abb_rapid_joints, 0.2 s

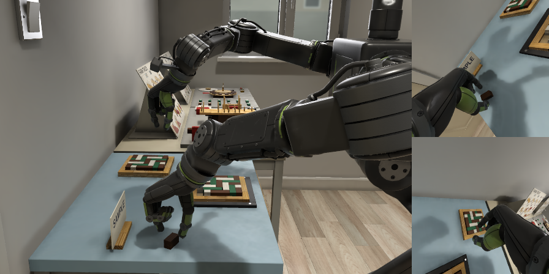R joints 104 16 -101 90 69 -95 109, 544 -61 166, 0 0 -100, 81 -59 0, 12, tips 15 28 124, 15 65 126, 7 44 74, -10 41 66, -21 40 59. L joints 103 68 -122 119 -123 40 -133, 455 259 38, -1 0 -100, -94 35 1, 20, tips 15 -23 125, 15 -71 126, 7 -44 74, -10 -40 66, -22 -39 59. Torso joints 320. Base. Camera 318 912 419, 10 -95 -28, -99 -11 1
T_ROB_R: MoveAbsJ [104.1,15.8,-100.5,90.3,68.7,-95.4,108.8], vmax, fine, tool0;
T_ROB_R: g_MoveTo 11.6;
T_ROB_R: Set_thumb [15.1,27.8,124.3];
T_ROB_R: Set_index [15.1,65.2,125.6];
T_ROB_R: Set_middle [6.6,43.6,74.4];
T_ROB_R: Set_ring [-9.7,40.6,66.3];
T_ROB_R: Set_little [-21.0,39.5,59.3];
T_ROB_L: MoveAbsJ [102.7,68.3,-122.2,119.1,-123.4,40.4,-133.3], vmax, fine, tool0;
T_ROB_L: g_MoveTo 19.9;
T_ROB_L: Set_thumb [15.3,-22.6,124.7];
T_ROB_L: Set_index [15.0,-71.1,125.8];
T_ROB_L: Set_middle [6.5,-43.8,73.9];
T_ROB_L: Set_ring [-10.1,-40.2,66.0];
T_ROB_L: Set_little [-21.7,-38.9,59.5];
Set_torso [320.4];
Set_base [0.0,0.0,0.0];

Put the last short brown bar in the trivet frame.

T_ROB_R: g_MoveTo 11.7;
T_ROB_R: Set_thumb [14.9,27.9,124.3];
T_ROB_R: Set_index [14.9,64.5,125.6];
T_ROB_R: Set_middle [5.7,43.9,74.6];
T_ROB_R: Set_ring [-9.7,40.7,66.5];
T_ROB_R: Set_little [-20.7,39.5,59.2];
T_ROB_L: MoveAbsJ [102.1,68.2,-122.2,118.9,-124.0,40.0,-132.9], vmax, fine, tool0;
T_ROB_L: g_MoveTo 18.4;
T_ROB_L: Set_thumb [15.3,-25.1,124.7];
T_ROB_L: Set_index [15.0,-67.6,125.8];
T_ROB_L: Set_middle [6.5,-43.8,74.0];
T_ROB_L: Set_ring [-10.1,-40.2,66.1];
T_ROB_L: Set_little [-21.4,-38.8,59.5];
Set_base [0.0,0.2,0.0];
